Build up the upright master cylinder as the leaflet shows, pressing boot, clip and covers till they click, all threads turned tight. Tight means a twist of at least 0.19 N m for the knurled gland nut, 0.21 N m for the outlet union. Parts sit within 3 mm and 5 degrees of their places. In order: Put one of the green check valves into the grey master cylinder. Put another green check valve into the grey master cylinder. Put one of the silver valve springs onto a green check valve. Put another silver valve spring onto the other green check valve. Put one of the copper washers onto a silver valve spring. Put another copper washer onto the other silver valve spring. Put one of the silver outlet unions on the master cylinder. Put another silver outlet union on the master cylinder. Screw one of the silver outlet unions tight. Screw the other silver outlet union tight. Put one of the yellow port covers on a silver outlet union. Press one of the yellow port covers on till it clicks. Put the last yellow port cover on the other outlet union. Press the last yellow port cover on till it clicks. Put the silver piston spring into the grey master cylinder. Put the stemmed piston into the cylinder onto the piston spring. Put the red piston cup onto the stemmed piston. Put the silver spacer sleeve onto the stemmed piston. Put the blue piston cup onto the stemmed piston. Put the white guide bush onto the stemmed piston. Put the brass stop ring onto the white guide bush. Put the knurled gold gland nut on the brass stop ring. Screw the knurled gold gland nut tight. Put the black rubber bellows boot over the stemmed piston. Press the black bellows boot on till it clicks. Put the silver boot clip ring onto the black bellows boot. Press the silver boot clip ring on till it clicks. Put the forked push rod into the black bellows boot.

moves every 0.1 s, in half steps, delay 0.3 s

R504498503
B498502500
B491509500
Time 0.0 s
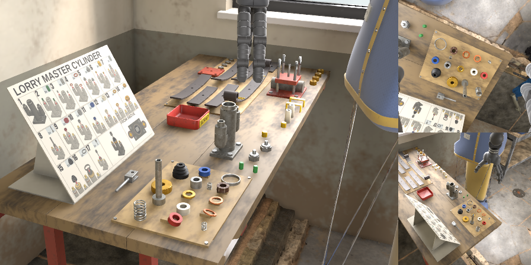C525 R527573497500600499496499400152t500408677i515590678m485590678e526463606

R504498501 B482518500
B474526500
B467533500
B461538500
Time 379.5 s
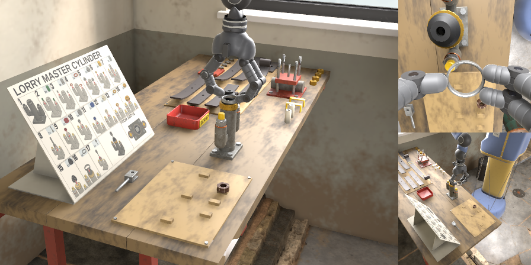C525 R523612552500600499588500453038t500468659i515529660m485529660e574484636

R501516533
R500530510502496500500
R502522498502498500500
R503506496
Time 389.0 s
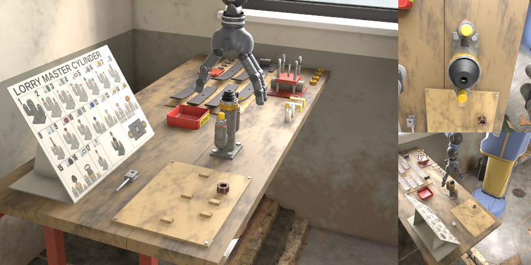C525 R524615565500600500592500460152t500409677i515590678m485590678e580489649

R477486480t500512500i500488500m500488500
R462494470t500510500i500489500m500489500e476500462
R453506464t500507500i500489500m500489500e469506452
R448512459t500506500i500489500m500488500
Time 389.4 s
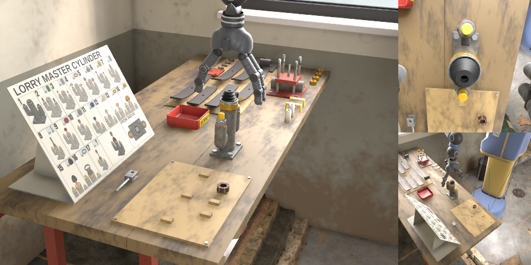C525 R523614565500600500592500460147t500414677i515584678m485584678e579488648

R446514459t500506500i500489500m500489500
R446512459t500507500i500489500m500488500
R446514459t500507500i500489500m500488500
R446514459t500508500i500489500m500488500
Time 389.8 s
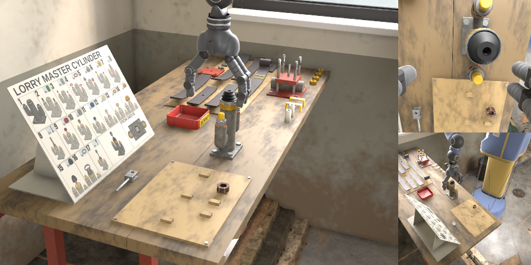C525 R513615558500600500592500460121t500426677i515570678m485569678e573489639

R446514459t500509500i500488500m500488500e467518440
R446514457t500509500i500488500m500488500
R446512457500498502500t500509500i500488500m500488500
R446514459t500509500i500488500m500488500
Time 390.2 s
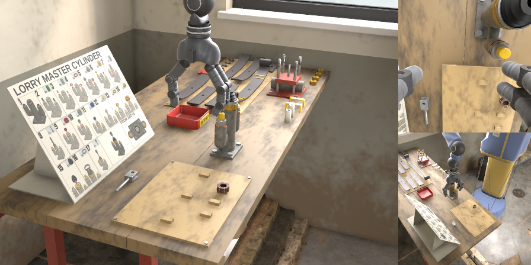C525 R500619550501600500592500460098t500434677i515556678m485554678e566493627

R444514459t500509500i500488500m500488500
R446514459t500511500i500488500m500488500
R446514459t500512500i500494500m500495500
R446514459t500512500i500494500m500495500
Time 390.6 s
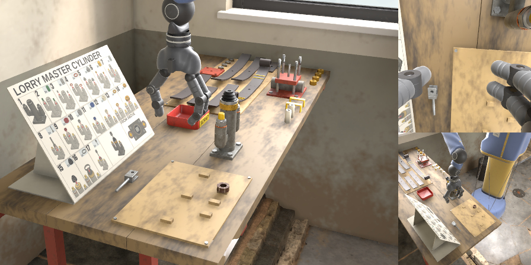C525 R488622541501600500592499461073t500446677i515542678m485540678e560497614

R446514457t500512500i500496500
R446516459t500501500i500498500m500498500e480534422
R446516459t500503499i500495499m500496499e482536420
R451524462t500505500i500499500m500499500e482544422
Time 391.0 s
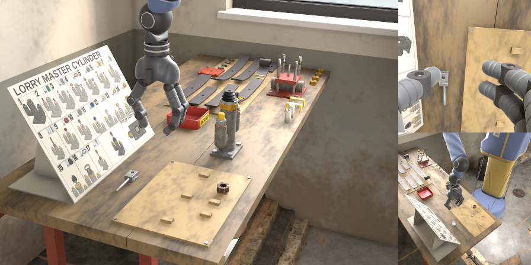C525 R476626533501600500592499461049t500459677i515531678m485530678e555502600

R459534467t500506500m500501500
R471542477t500505500
R482544485m500501500
R493542493
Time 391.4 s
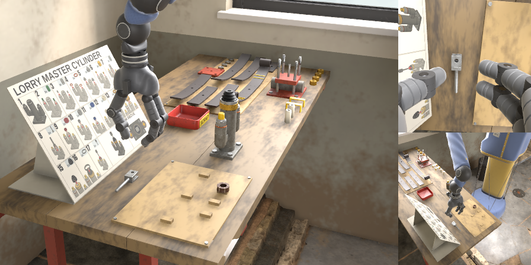C525 R462631523501600500592499461037t500467677i515527678m485527678e550512580

R499538496
R502530498e491548492
R504524499500500500500e492548497
R502514498
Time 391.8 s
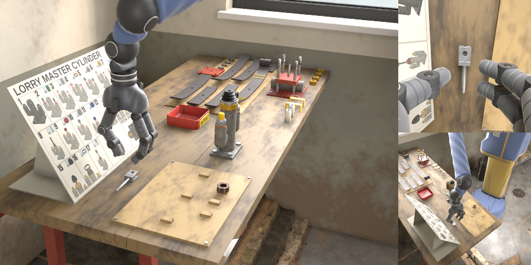C525 R459640521500600500592500461035t500470677i515528678m485528678e549518576

hold
hold
hold
hold
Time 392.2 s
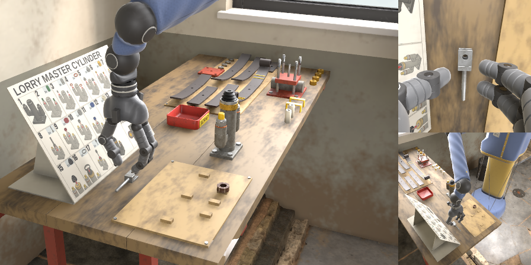C525 R458646521500600500592500461035t500470677i515528678m485528678e548524577

hold
R507518509500498500500
R510538516
R508544513500498500500
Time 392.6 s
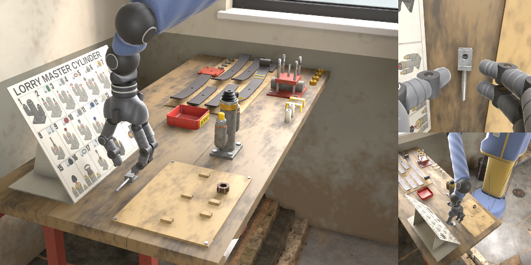C525 R458645521500600500592500461035t500470677i515528678m485528678e548524577

R505532505500498500500
R504518499
hold
hold
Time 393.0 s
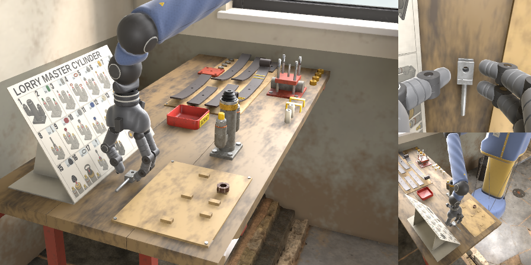C525 R459653523500600500593500462035t500470677i515528678m485528678e547528579

hold
Rt500504500i500495500m500496500
Rt500505500m500495500
Rt500505500i500495500m500495500
Rt500505500i500495500m500495500
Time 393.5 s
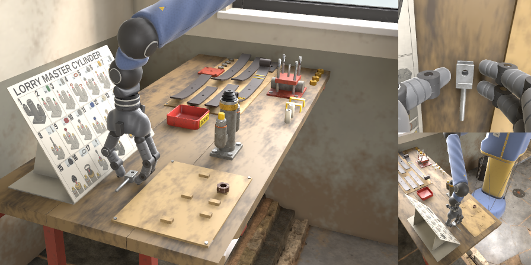C525 R459655523500600500593500463035t500470677i515527678m485528678e547529579

Rt500505500i500495500m500495500
Rt500505500i500495500m500495500
Rt500501500i500498500m500495500
Rt500503499i500498499m500498499
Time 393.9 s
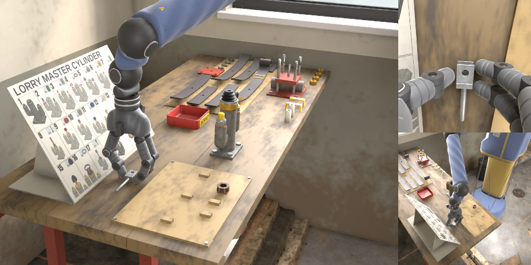C525 R459655523500600500593500463024t500476677i515522678m485523678e547529579

Rt500507497i500495498m500496498
Rt500511496i500492497m500494497
hold
Rm500493498
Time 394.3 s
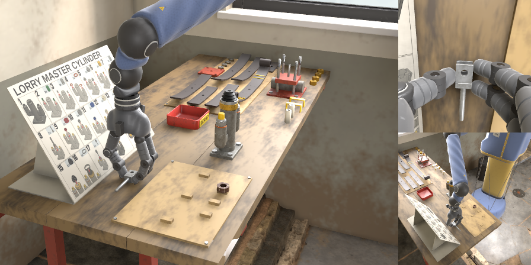C525 R459655523500600500593500463019t500478677i515520679m485519679e547529579

hold
hold
R504474501495510503500
R504454501491522507500
R503440505482538511500
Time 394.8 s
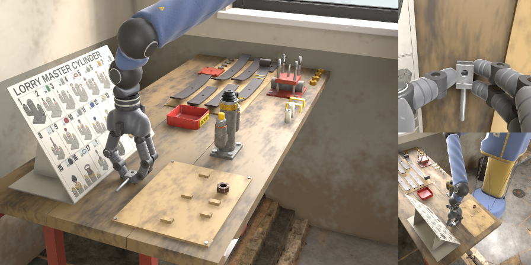C525 R459655523500600500593500463017t500479676i515519678m485519678e547529579

R507444505474552512500
R511442510468562513500e523506644
R515442510464564512500
R522444512462564512500
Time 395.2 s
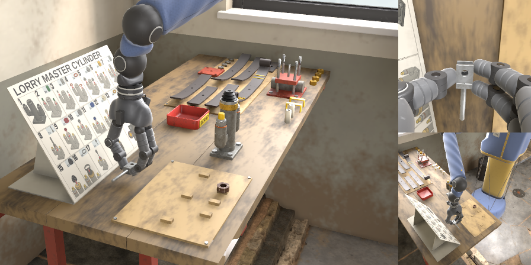C525 R460647523495600493586501449017t500479676i515519678m485520678e548526591

R530450515462562510500
R537456520460562510500
R543460523458560509500
R546466526456560507500e561556621
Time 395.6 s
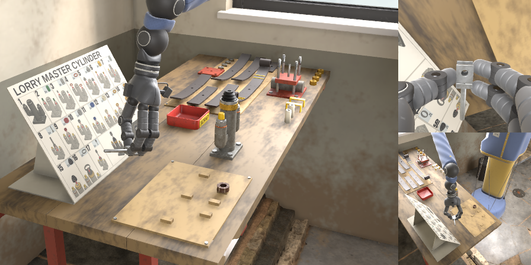C525 R462635525479594475555490417017t500479676i515519678m485520678e555528622

R548470526456558507500e563556609
R548470526454556507500e569558602
R549472524452556506500e568562592
R549470524452554506500e566562578
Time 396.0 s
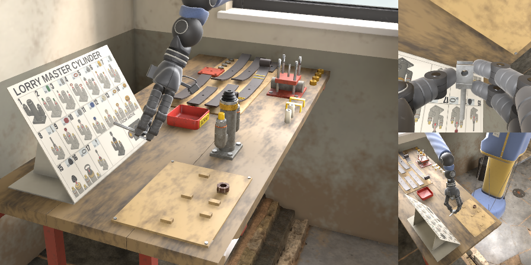C525 R470626530459583463515465407017t500479676i515519678m485519678e567537650

R549470524450554506500e565560571
R549474524450552506500e562558565
R547472522448550508500e560560552
R547472520448550508500e555564545
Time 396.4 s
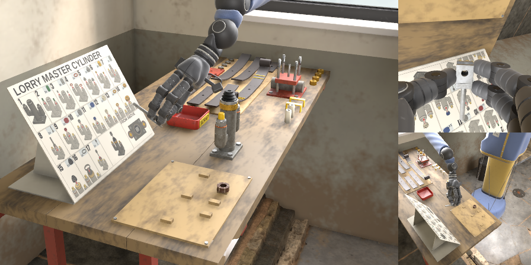C525 R480619536439567459481436426017t500479676i515519678m485519678e581548669

R549474520446550508500e552566539
R545470519444548511500e550568528
R546472518445544511500
R538478514456536509500
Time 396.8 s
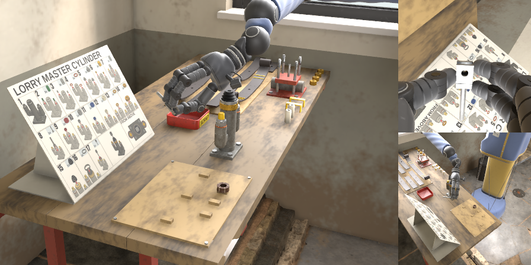C525 R489613542421550463462414466017t500479676i515519678m485519678e592560680

R529482511466526509500
R521486505472520508500e521560497
R522486504474520508500e518576489
R520486501474518508500e512586478
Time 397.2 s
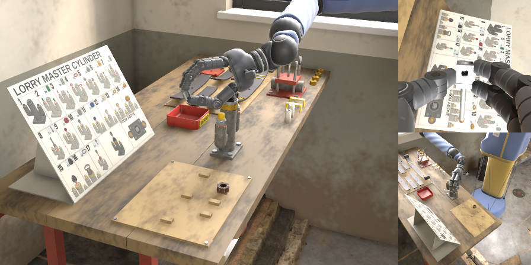C525 R498607547409533475463408514017t500479676i515519678m485519678e601573684

R518488503476516508500e505586468
R516486503480516509500e495584457
R516486503480516509500e489592444
R514488502480516509500e488598433
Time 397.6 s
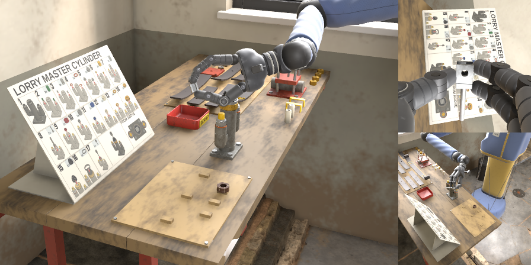C525 R503603549405525483470412538017t500479676i515519678m485519678e604587682

R514488502480516509500e494604426
R512490502483516507500e498600427
R510490502485514508500e503592430
R510488502484514510500e509588431
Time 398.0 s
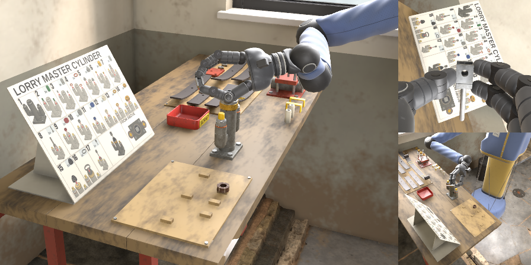C525 R506601551402519489478419554017t500479676i515519678m485519678e603604673

R512488500485514508500e524602425
R512488500487514508500e544616418
R512490500487514508500e555620412
R514488502485514508500e560614404
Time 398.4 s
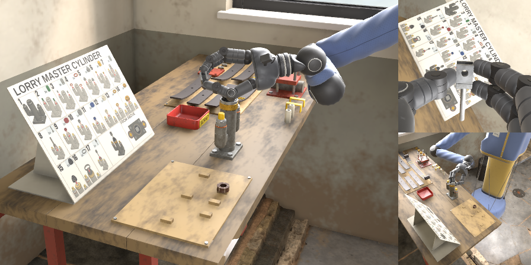C525 R509599553401515496486427567017t500479676i515519678m485519678e604622660

R518484503478518511500e569616388
R522482504471520514500e573614372
R523482506469522513500e570598367
R525480508467524515500e565584363
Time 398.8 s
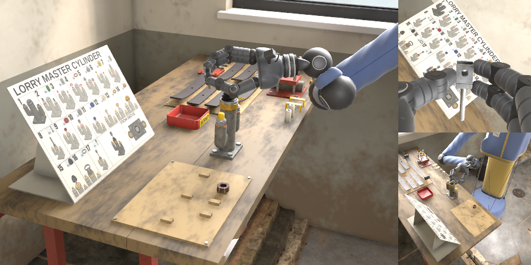C525 R512597555401511502495435576017t500479676i515519678m485519678e614646642

R529474511461528518500e564572352
R534474514456530521500e564560344
R540474517451534525500e562548342
R544480517449536526500e561536348
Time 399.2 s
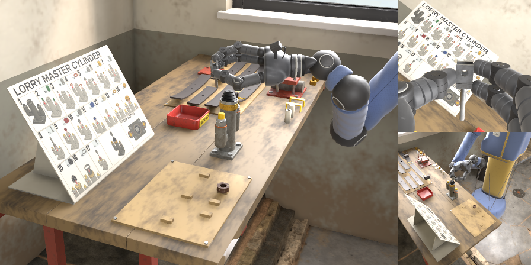C525 R516594558401506515511455589017t500479676i515519678m485519678e628667615

R533498511462526520500e563526389
R518516503484514510500e565522438
R506516499497506504500e545514473
R502504498500502502500e517506493
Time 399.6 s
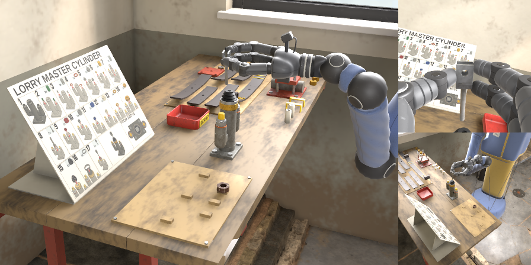C525 R525590563407500535535492593017t500479676i515519678m485519678e641677582

hold
hold
hold
hold
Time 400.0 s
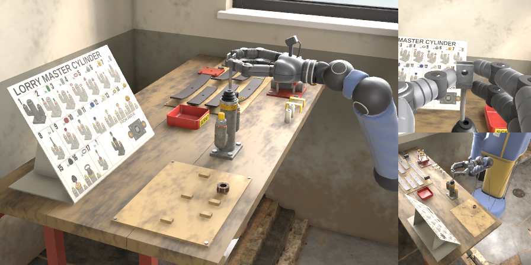C525 R527593564409499541541501591017t500479676i515519678m485519678e651680574

R503496496
R503496496
R503496496
R503496496
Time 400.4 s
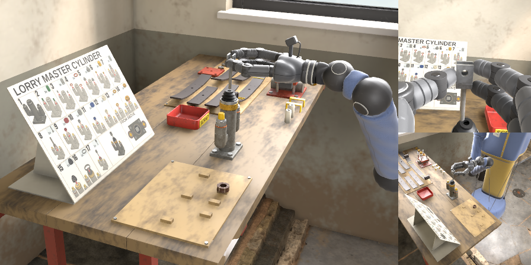C525 R527593564409499541541501591017t500479676i515519678m485519678e650680573

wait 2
R502498500500500502500
R503500505497500504500e517504505
R503500507497500504500e527506496
R505500507497500504500e529508495
